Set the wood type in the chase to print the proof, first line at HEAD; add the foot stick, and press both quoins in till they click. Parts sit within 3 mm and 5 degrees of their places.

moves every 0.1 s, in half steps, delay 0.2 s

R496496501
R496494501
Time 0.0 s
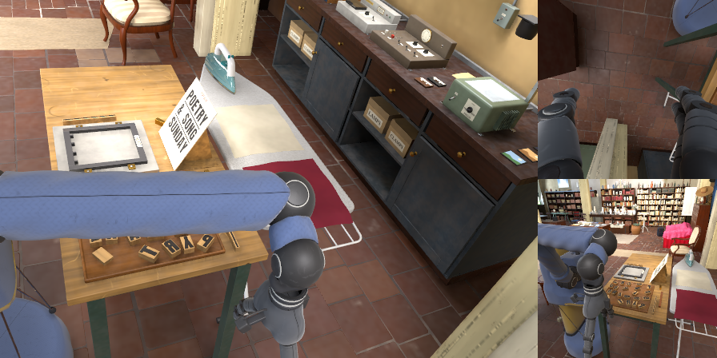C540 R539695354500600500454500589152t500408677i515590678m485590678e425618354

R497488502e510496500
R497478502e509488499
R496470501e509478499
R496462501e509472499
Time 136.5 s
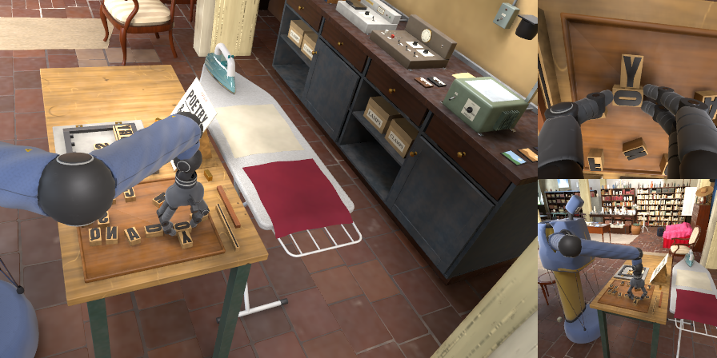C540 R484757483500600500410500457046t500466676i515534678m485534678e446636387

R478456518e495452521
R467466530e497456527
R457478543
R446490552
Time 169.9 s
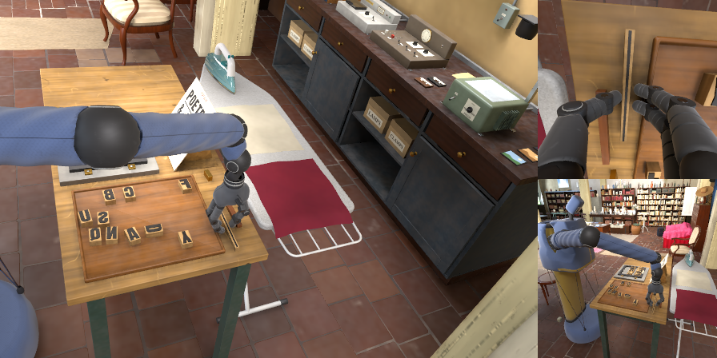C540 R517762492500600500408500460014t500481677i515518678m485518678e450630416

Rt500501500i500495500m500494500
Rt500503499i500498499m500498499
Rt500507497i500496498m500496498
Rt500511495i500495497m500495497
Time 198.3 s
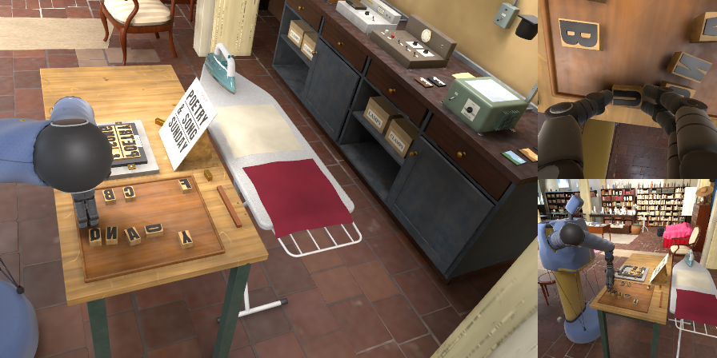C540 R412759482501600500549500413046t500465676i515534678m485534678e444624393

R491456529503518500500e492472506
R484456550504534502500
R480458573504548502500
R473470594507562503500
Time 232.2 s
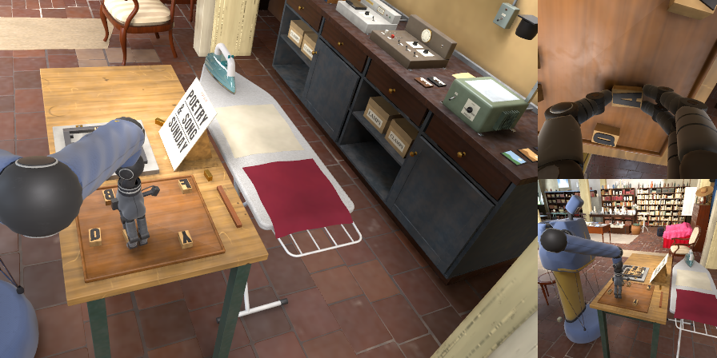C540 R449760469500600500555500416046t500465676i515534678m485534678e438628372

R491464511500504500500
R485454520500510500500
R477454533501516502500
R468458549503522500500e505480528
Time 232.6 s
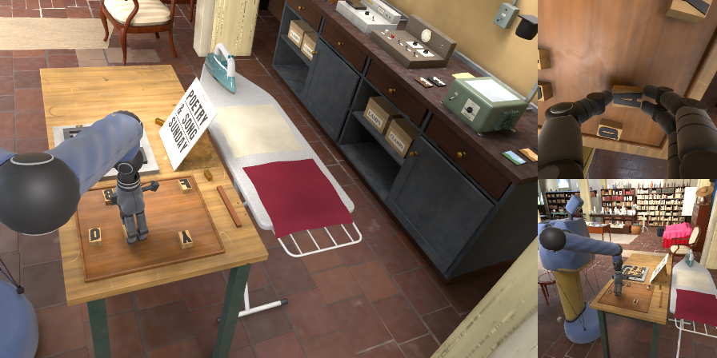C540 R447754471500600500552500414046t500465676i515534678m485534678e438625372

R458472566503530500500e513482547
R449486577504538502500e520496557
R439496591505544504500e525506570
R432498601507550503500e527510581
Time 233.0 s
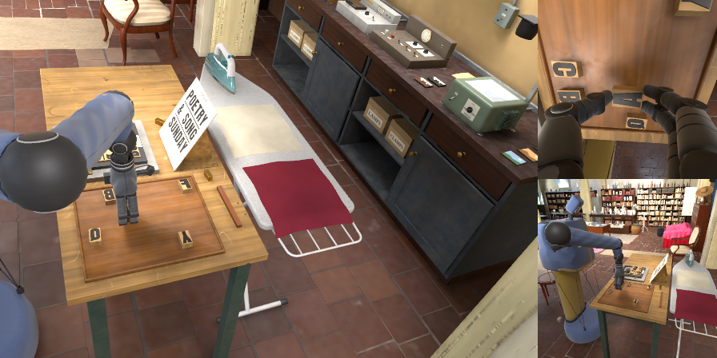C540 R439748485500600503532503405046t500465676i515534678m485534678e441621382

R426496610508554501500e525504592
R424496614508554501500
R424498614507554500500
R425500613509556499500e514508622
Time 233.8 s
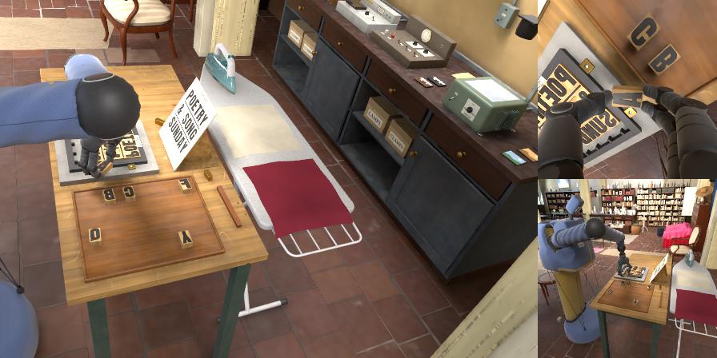C540 R410748533506599511454513412046t500465676i515534678m485533678e448621434

R428498609507552495500e471504650
R431498604507550495500e463504643
R439498591505544497500e459504626
R446498579504538495500e451484612
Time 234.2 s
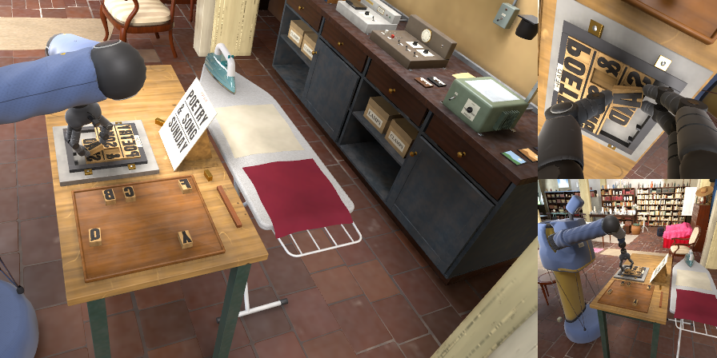C540 R395748556514598511425518436046t500465676i515534678m485533678e442621467

R458500561502530496500e447462591
R466500548502524496500e454470571
R477500533502516499500e475492542
R485502520502510499500e490506524
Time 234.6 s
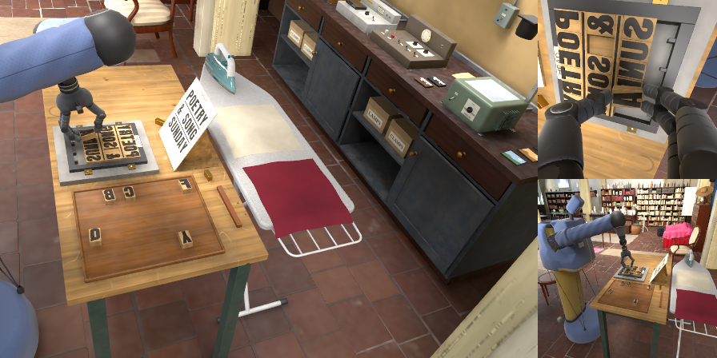C540 R386748571519598508412521458046t500465676i515534678m485533678e431615489

R494500509
hold
hold
hold
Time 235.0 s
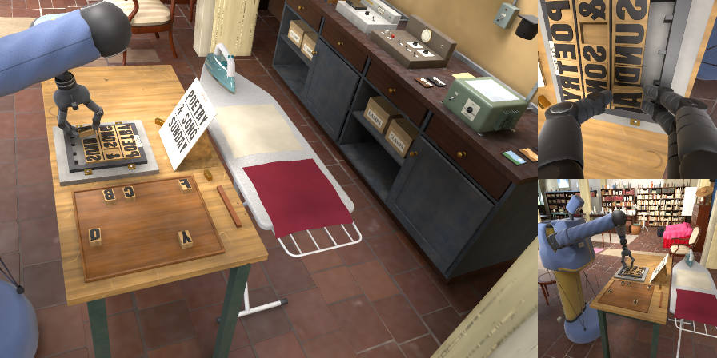C540 R385749573520598508411522461046t500465676i515534678m485533678e429616493

hold
hold
hold
R497500500
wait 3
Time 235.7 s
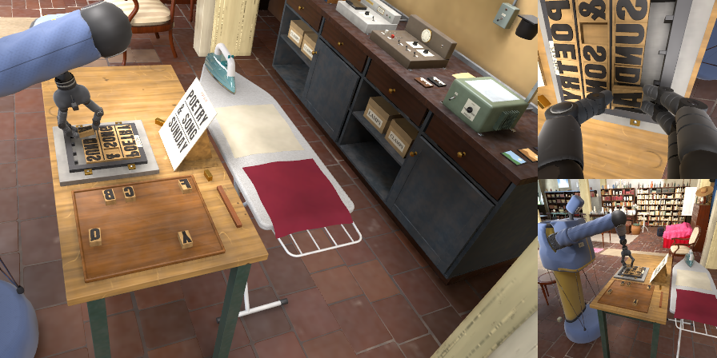C540 R385749573520598509411522460046t500465676i515534678m485533678e429616493

R497508502501498502500
R498516504503496500500
R500520503503496500500
R498516501
R499512498
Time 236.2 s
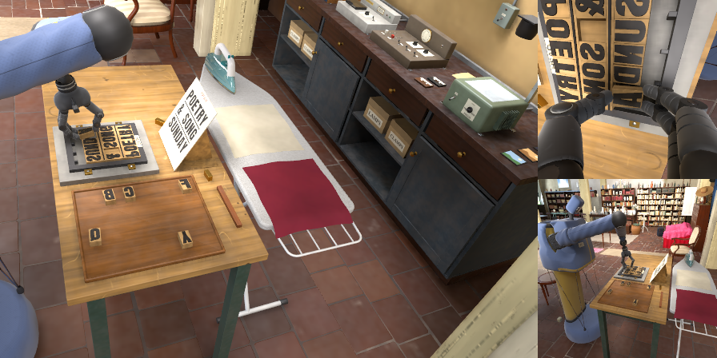C540 R385752573519598510411522459046t500465676i515534678m485533678e431618492

R500506497
R504502495
R504500495
hold
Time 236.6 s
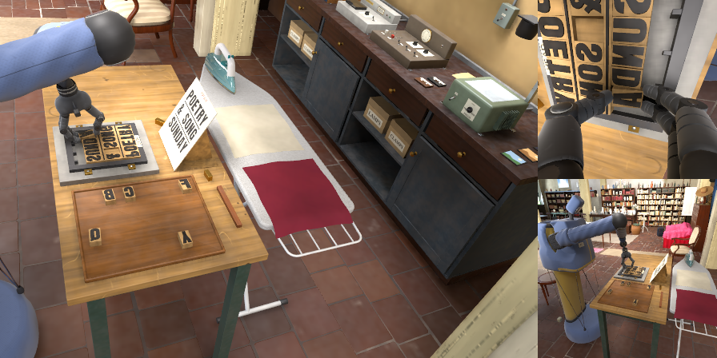C540 R386754573519598510412522459046t500465676i515534678m485533678e432620492

R497500500
hold
hold
Rt500505499i500496499m500496499
Rt500501500i500499500m500499500
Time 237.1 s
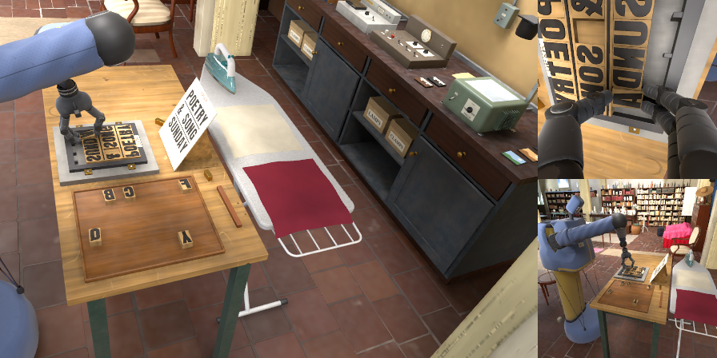C540 R386754572519598511412522459046t500465676i515534678m485533678e432620491

Rt500498500i500502500m500502500
Rt500497500i500503500m500503500
hold
R497500500
R498500501i500503500
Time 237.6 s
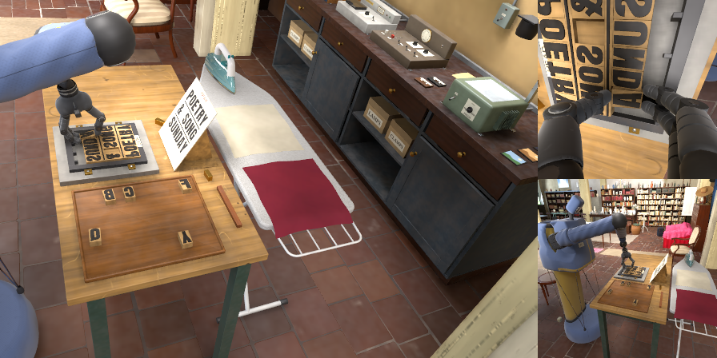C540 R386754572519598510412522459051t500462676i515535677m485536678e432620491

R505500504i500504501
R508500504i500504501
R506500505
R503498505i500499500
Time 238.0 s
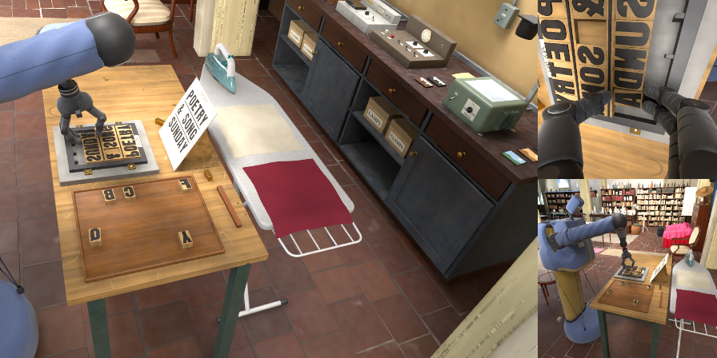C540 R387754573519598510412522459052t500462676i515538678m485537678e432620491

R498496501
R494490499
R492482499
R493478500
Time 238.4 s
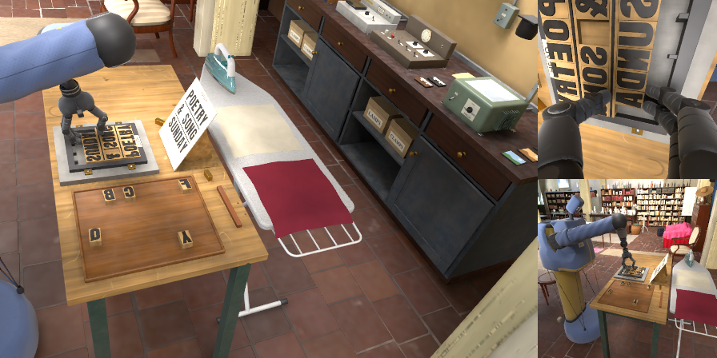C540 R388754573519598511412522459053t500462676i515538678m485537678e432620490

R496480501
R499484498
R504484495498502501500i500501500m500501500
R511488488498506501500
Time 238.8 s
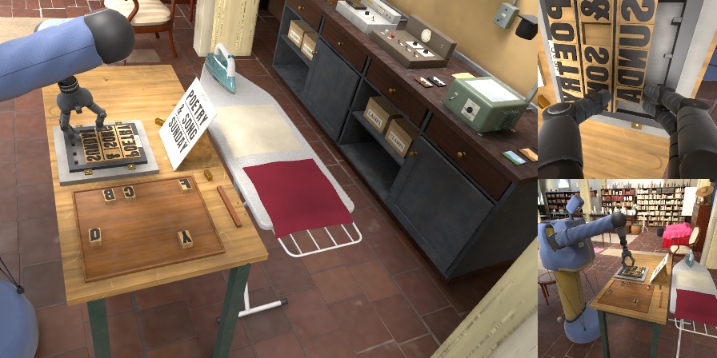C540 R387749572519598510411522459053t500462676i515537678m485537678e432618489

R519494479498512501500e510494476
R531498468498516501500
R545498459498520501500
R557496448500524503500
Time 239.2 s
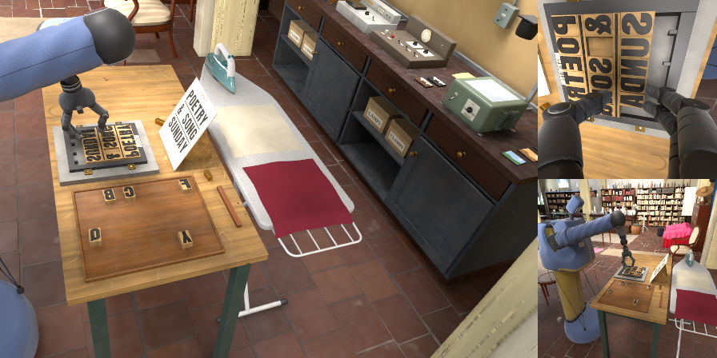C540 R393748567519598508408520467053t500462676i515538678m485538678e434616484

R566498437498530504500
R575498426498536504500e536506409
R585498416499540506500e534506395
R593496410499542506500e533508384
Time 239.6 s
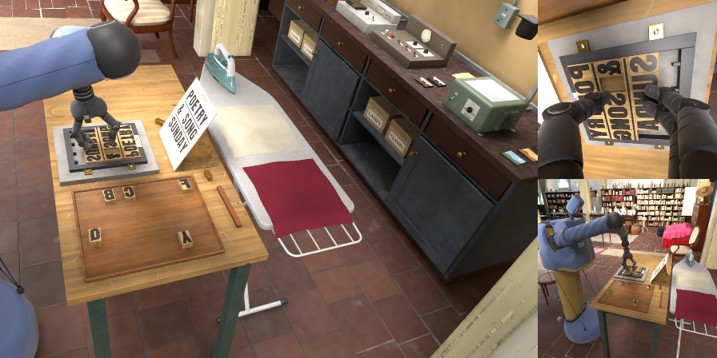C540 R406748554517598504402517487053t500462676i515538678m485538678e441617467

R597496408499544506500e529514382
R598498407499544506500e526518377
R598500407499544506500e513500386
R600498406499544506500e499476393
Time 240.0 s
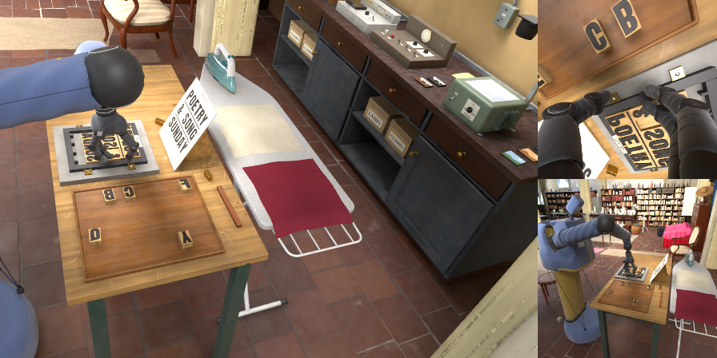C540 R430748531512599498403512523053t500462676i515538678m485538678e447619441

R598494407501544504500e497486395
R597494405501544504500e501508390
R598496407502544506500e499520391
R600498406503546505500e495524396
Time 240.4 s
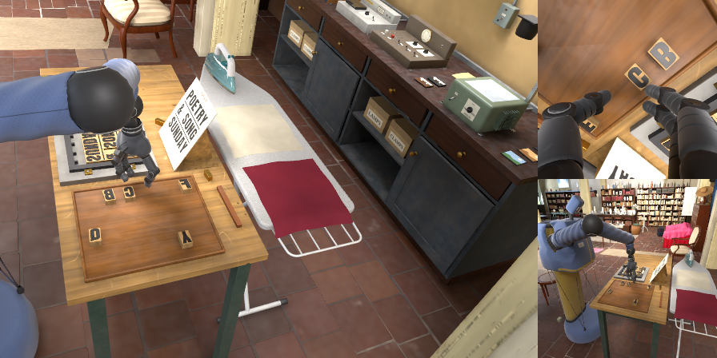C540 R448748512507600496413508549053t500462676i515538678m485538678e447617417

R600498406502546503500e493524403
R592496411502542503500e490522416
R583496420501538502500e490522426
R574496428503534500500e491522438
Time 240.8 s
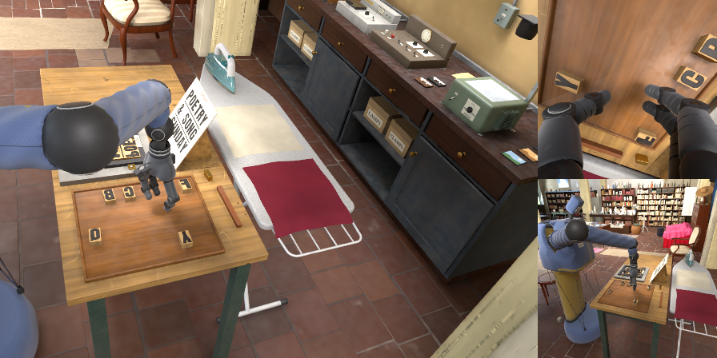C540 R469749492502600498434503575053t500462676i515538678m485538678e445621396

R562496439503528500500e492518450
R550502450503522500500e494516463
R540510462500518500500
R529514472500514500500
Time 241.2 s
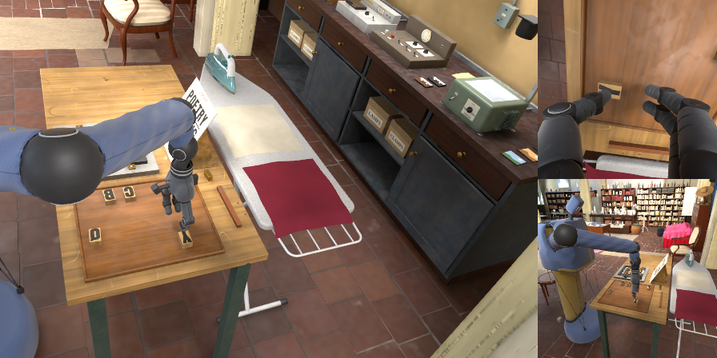C540 R484749476499600500453500588053t500462676i515538678m485538678e442624384

R517516483500510500500
R506510491
R500504497
hold
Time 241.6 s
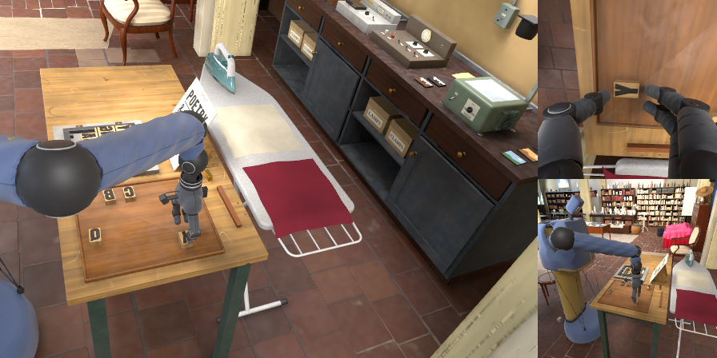C540 R488752473499600500459500591053t500462676i515538678m485538678e442627382

hold
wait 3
R498494501
hold
R497496502
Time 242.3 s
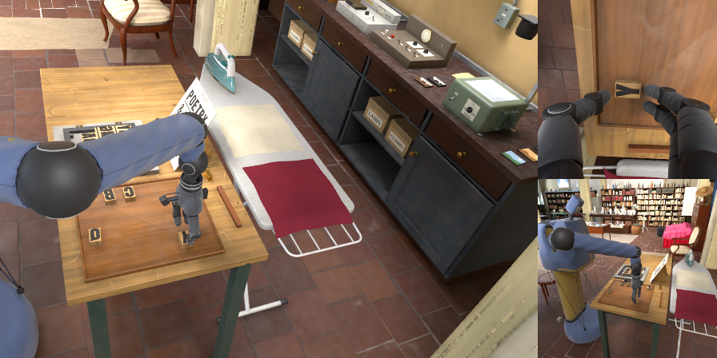C540 R488752473499600500459500591053t500462676i515538678m485538678e442627382

hold
hold
R496506501t500498500i500501500m500501500
R496518501
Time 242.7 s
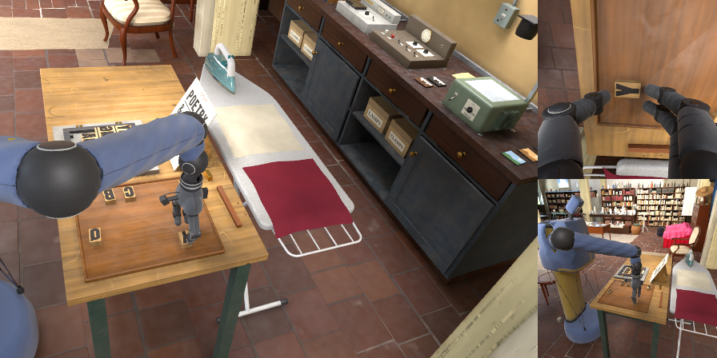C540 R488752473499600500459500591053t500462676i515538678m485538678e442627382

R497528500
R498528501i500501500m500501500
R498522501
R497514502
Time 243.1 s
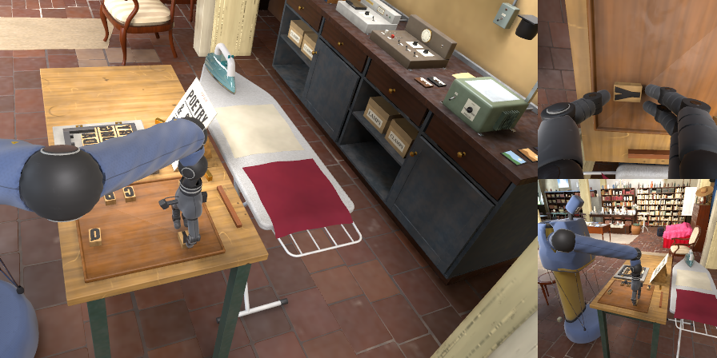C540 R488758473499600500459500591056t500460676i515539678m485539678e443631383

R497504502502498499500
hold
hold
hold
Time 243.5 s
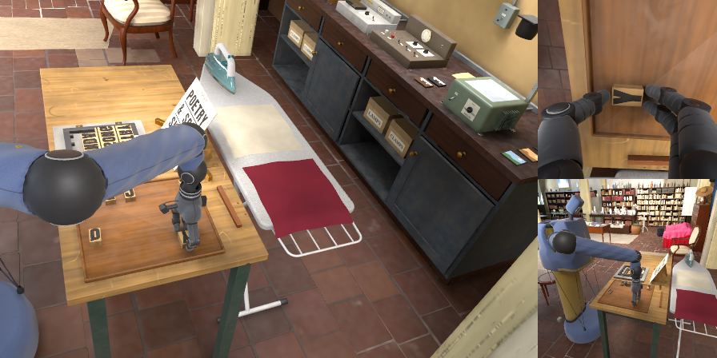C540 R488760473499600500458499591056t500460676i515539678m485539678e444632382

Rt500504500i500496500m500496500
Rt500506500i500494500m500494500
Rt500503500i500497500m500498500
Rt500502500i500497500m500498500
hold
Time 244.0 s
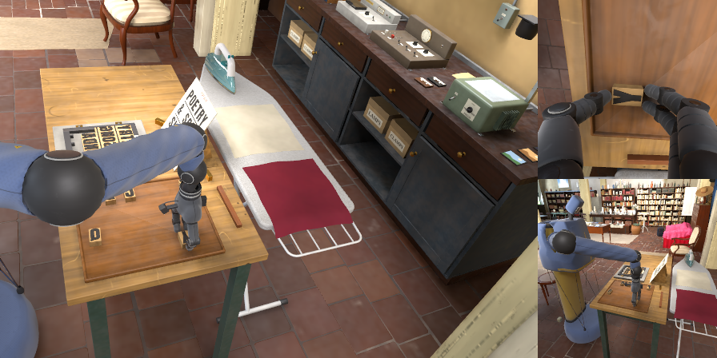C540 R488760473499600500458499591049t500464676i515535678m485535678e444632382

Rt500506499i500495499m500495499
Rt500510498i500493499m500493499
Rm500493499
Rt500510498i500492499m500492499
R496488501i500491498
R496478501e498488504
R490464507499498498500m500492498
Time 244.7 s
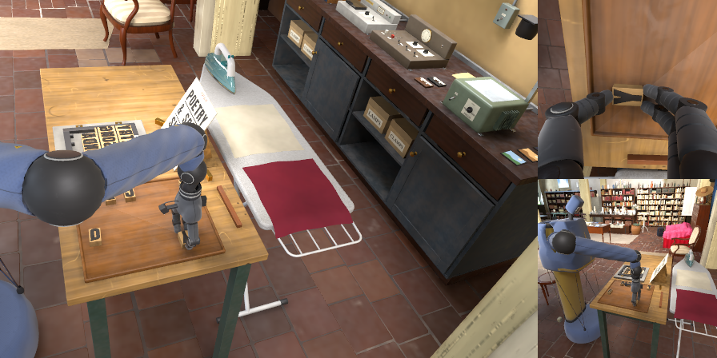C540 R488759473499600500458499591046t500465676i515534678m485534678e443632382

R484454516499494498500
R474450526497490500500
R465458534498486501500
R455474544497482500500
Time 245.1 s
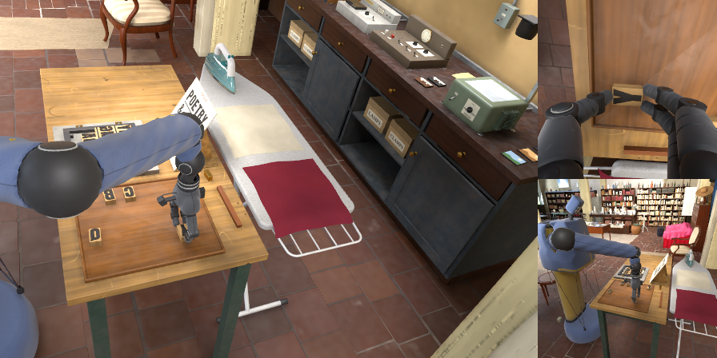C540 R484750477500600500453500588046t500465676i515534678m485534678e442626383

R446486552497480500500e508486539
R434494563497474500500e510486549
R426496572499470498500e511488558
R415496581499466498500e513490567
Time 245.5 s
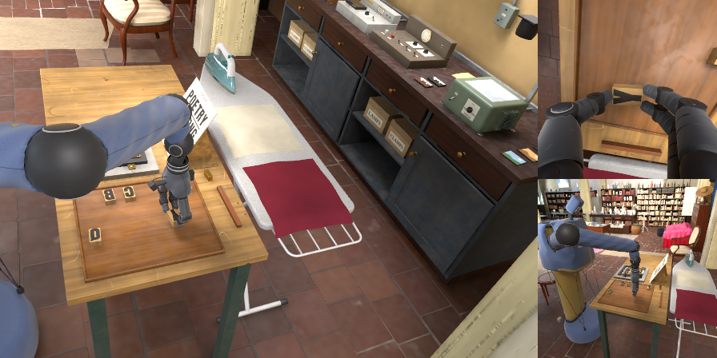C540 R472748489501600498438502579046t500465676i515534678m485534678e444622392

R408496589499464498500e512490580
R403498592496462498500e511488592
R402498593498462497500e507488597
R401498596499460498500e504488600
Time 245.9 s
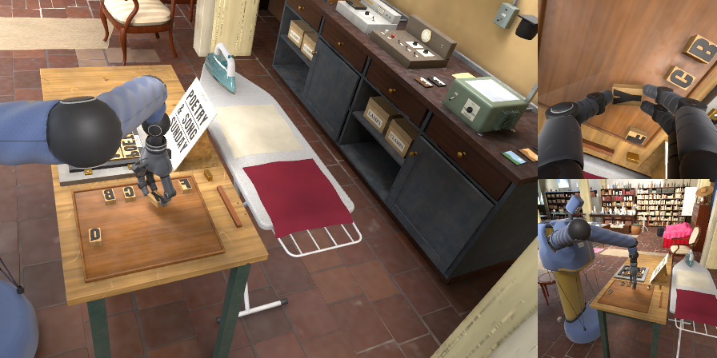C540 R453748508504600497419505559046t500465676i515534678m485534678e446619409

R400498594499460498500
R401498596499460498500
R401498596500460497500e491494609
R402498593500460497500e485490611
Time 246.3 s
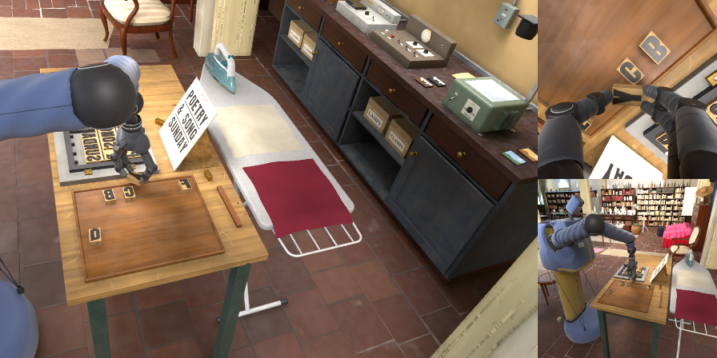C540 R436748526507600497407507536046t500465676i515534678m485534678e446616433

R400496594500460497500e480494611
R401496596500460497500e474496613
R403498595500462497500e469498612
R405498591500462497500e463498611
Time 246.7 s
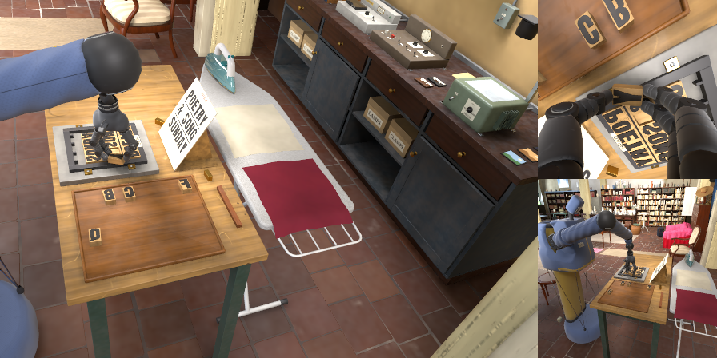C540 R415748547510600499401510507046t500465676i515534678m485534678e442613459

R409498586500464497500e462500602
R417498580500466497500e464502588
R426498572502470499500e465504576
R438498561503474498500e469504563
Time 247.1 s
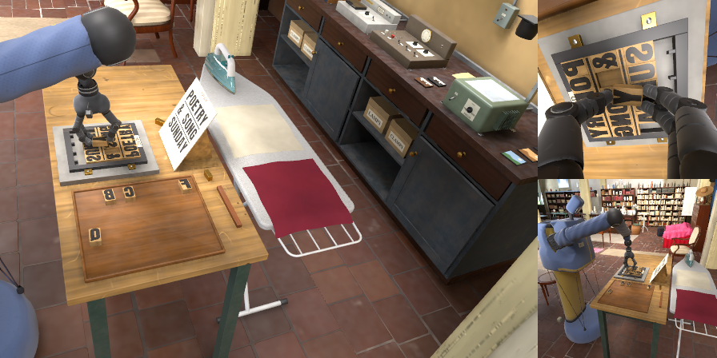C540 R396748566512599501403512480046t500465676i515534678m485534678e433612482

R445498551503478498500e472502554
R457500540502484499500e478504542
R467502530502488499500e483506531
R476504522502492499500
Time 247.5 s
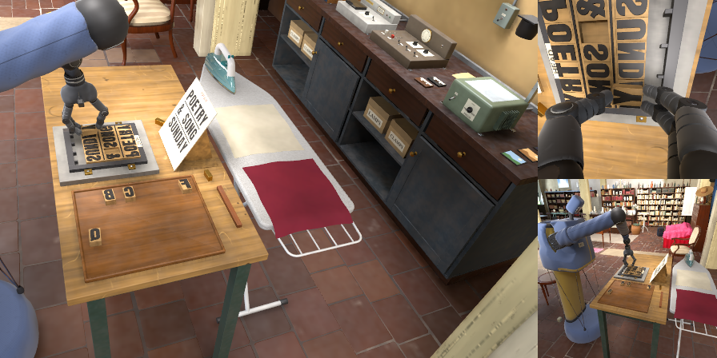C540 R384748579513599504408514464046t500465676i515534678m485534678e426612495

R485506513500494500500
hold
hold
R497498500
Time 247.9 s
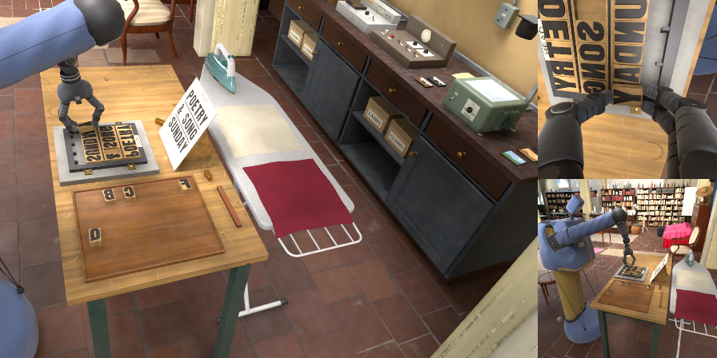C540 R382749581513599505409514460046t500465676i515534678m485534678e424612499

hold
hold
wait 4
R498506501502500499500
R497510502503500500500
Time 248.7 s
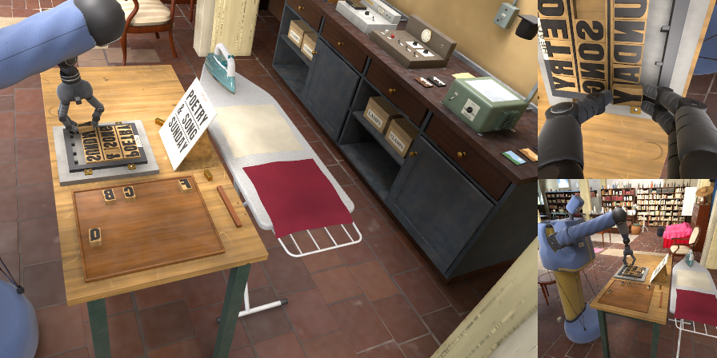C540 R382749581513599505409514460046t500465676i515534678m485534678e424613498

R495510503
R498506501
R499504498
R501500494
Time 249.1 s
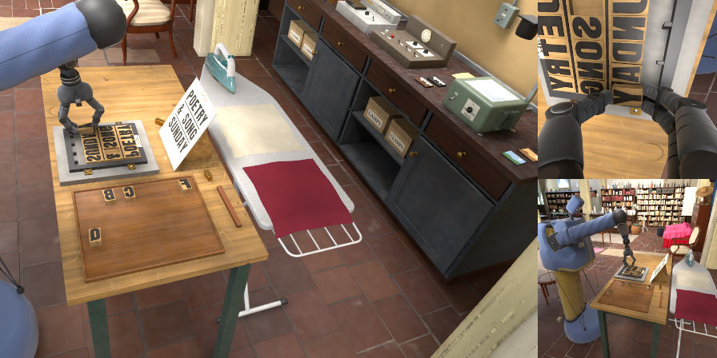C540 R382752582512599506409514460046t500465676i515534678m485533678e425614499

R503500493
R504500492
R500504497
R499508498
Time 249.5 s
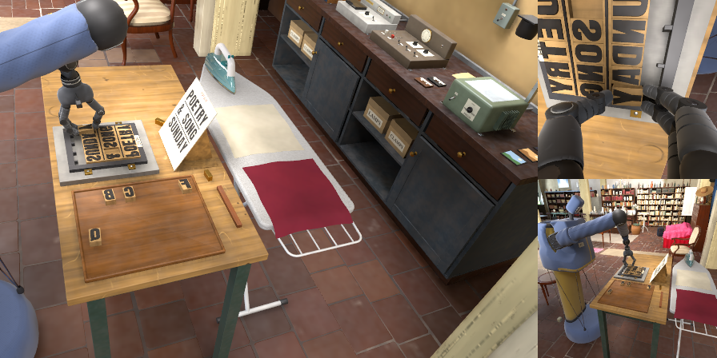C540 R382752580512599506409514460046t500465676i515534678m485533678e426615497

R498506501
R498502501
R498502501
R498504501
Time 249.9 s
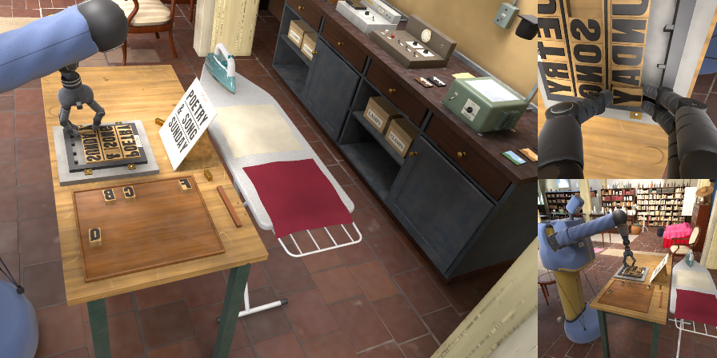C540 R382753581512599506409514460046t500465677i515534678m485533678e426616498

hold
hold
R498498501
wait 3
Ri500493498m500494499
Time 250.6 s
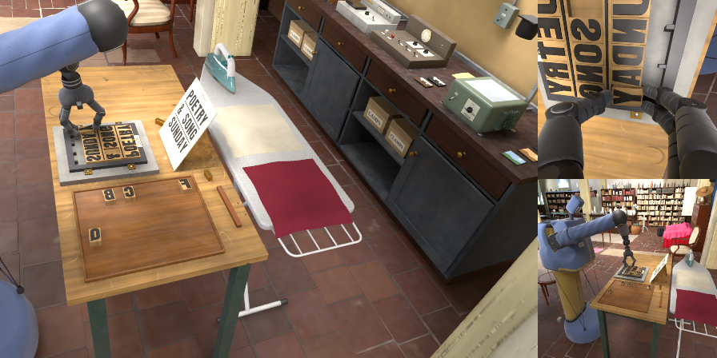C540 R383753581512599506409514460046t500465677i515534678m485533678e426616498

Rt500504499i500497500m500497500
Rt500499500i500501500m500501500
Rt500498500i500502500m500502500
Rt500497500i500503500m500503500
Rm500503500
Rt500499500
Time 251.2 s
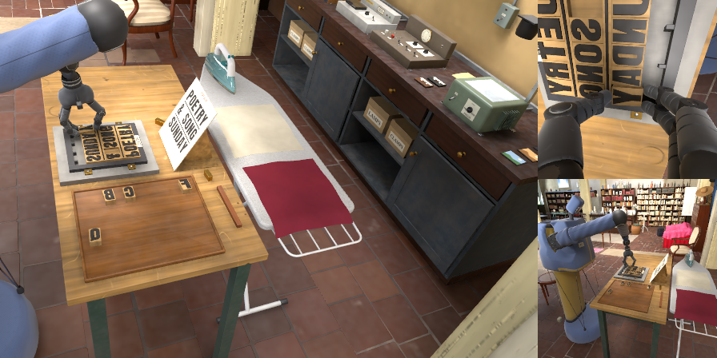C540 R383753581512599506409514460050t500462677i515536678m485535677e426616498

R500500503
R505504504m500503501
R509504506
R509504506
